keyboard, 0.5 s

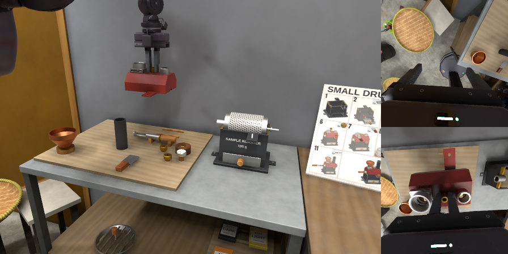R -130 146 943, 0 100 0, 96 0 -28, 16. L -663 86 898, 0 100 0, 100 0 -5, 110. Base. Camera 439, 1 36 93, 100 -2 0

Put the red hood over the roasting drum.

R> d77 f18 s37 e1 x15 L> d1
